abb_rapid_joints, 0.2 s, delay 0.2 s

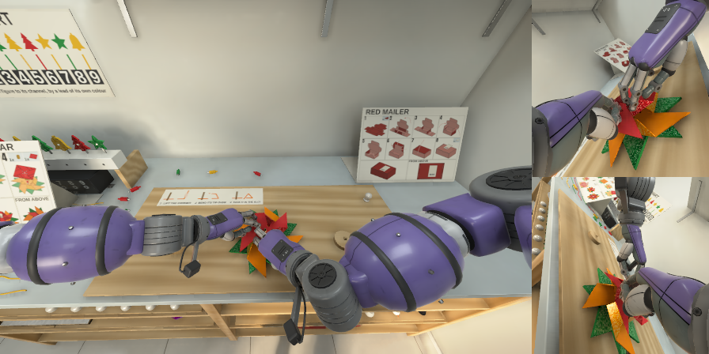R joints 107 35 -124 137 -3 -72 77, 396 -22 55, 40 -6 -91, 65 72 24, 13, tips 27 79 96, 23 107 124, 5 107 125, -10 41 66. L joints 97 58 -104 122 23 -26 53, 447 73 46, 15 -22 -96, -66 71 -26, 14, tips 27 -78 96, 26 -107 124, 5 -107 125, -10 -40 66. Torso joints 423. Base. Head 0 41. Camera 173 0 513, 76 0 -65, 0 -100 0
T_ROB_R: MoveAbsJ [107.1,35.5,-123.8,136.7,-3.2,-71.9,77.3], vmax, fine, tool0;
T_ROB_R: g_MoveTo 13.1;
T_ROB_R: Set_thumb [27.2,78.7,95.8];
T_ROB_R: Set_index [23.4,106.6,123.7];
T_ROB_R: Set_middle [4.8,107.1,125.1];
T_ROB_R: Set_ring [-10.1,40.6,65.8];
T_ROB_L: MoveAbsJ [97.1,57.5,-104.0,121.5,23.5,-25.7,53.0], vmax, fine, tool0;
T_ROB_L: g_MoveTo 14.0;
T_ROB_L: Set_thumb [27.0,-78.4,95.9];
T_ROB_L: Set_index [26.1,-107.3,123.6];
T_ROB_L: Set_middle [4.5,-107.4,124.9];
T_ROB_L: Set_ring [-9.8,-40.1,65.5];
Set_torso [422.8];
Set_base [0.0,0.0,0.0];
Set_head [0.1,40.8];

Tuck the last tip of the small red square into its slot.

T_ROB_R: MoveAbsJ [106.6,36.1,-122.8,136.4,-2.0,-69.5,78.9], vmax, fine, tool0;
T_ROB_R: g_MoveTo 12.3;
T_ROB_R: Set_thumb [27.0,78.4,95.7];
T_ROB_R: Set_index [23.6,105.4,123.7];
T_ROB_R: Set_middle [6.8,105.7,125.3];
T_ROB_R: Set_ring [-10.1,40.6,65.9];
T_ROB_L: MoveAbsJ [97.6,57.2,-104.7,121.2,24.4,-26.1,52.6], vmax, fine, tool0;
T_ROB_L: g_MoveTo 9.8;
T_ROB_L: Set_thumb [27.0,-78.5,95.9];
T_ROB_L: Set_index [24.9,-104.7,124.5];
T_ROB_L: Set_middle [5.7,-102.5,125.9];
T_ROB_L: Set_ring [-9.8,-40.2,65.1];
Set_base [-0.1,-0.1,0.0];
